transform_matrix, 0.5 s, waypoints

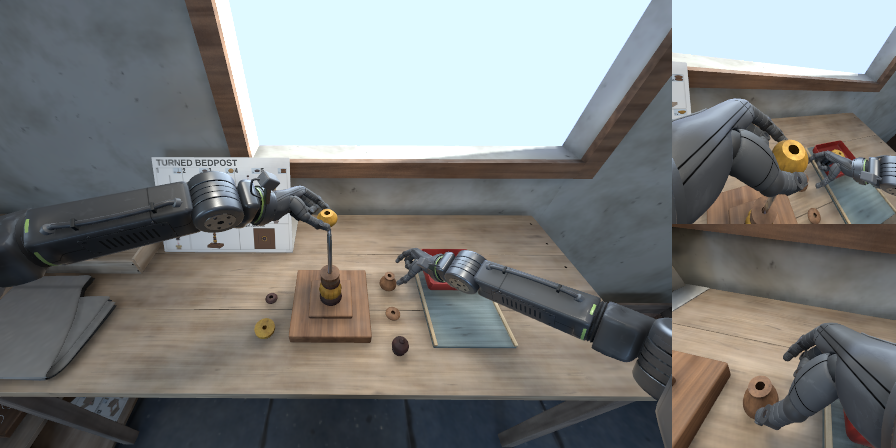R 584 -173 856, 7 57 -82, 99 -12 0, 42, tips 12 2 105, 12 76 106, 5 37 62, -8 34 55, -18 33 50. L 522 18 1101, -9 -81 -58, -100 7 6, 23, tips 13 -14 104, 13 -60 105, 5 -38 53, -9 -35 47, -18 -35 43. Base. Head 0 42. Camera 138 -1 1432, 74 0 -67, 0 -100 0
right matrix: 0.102 0.992 0.070 0.584 0.811 -0.123 0.572 -0.173 0.576 -0.002 -0.818 0.856; gripper: 0.042; thumb: 0.012 0.002 0.105; index: 0.012 0.076 0.106; middle: 0.005 0.037 0.062; ring: -0.008 0.034 0.055; little: -0.018 0.033 0.050
left matrix: 0.007 -0.996 -0.093 0.522 -0.585 0.071 -0.808 0.018 0.811 0.060 -0.582 1.101; gripper: 0.023; thumb: 0.013 -0.014 0.104; index: 0.013 -0.060 0.105; middle: 0.005 -0.038 0.053; ring: -0.009 -0.035 0.047; little: -0.018 -0.035 0.043
base: 0.000 0.000 0.000
head: 0.001 0.735

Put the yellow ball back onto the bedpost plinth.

right matrix: 0.102 0.992 0.070 0.584 0.811 -0.123 0.571 -0.173 0.576 -0.001 -0.818 0.856
left matrix: 0.007 -0.996 -0.093 0.521 -0.585 0.071 -0.808 0.015 0.811 0.060 -0.582 1.000; gripper: 0.008; thumb: 0.013 -0.023 0.103; index: 0.014 -0.051 0.103
head: -0.002 0.735
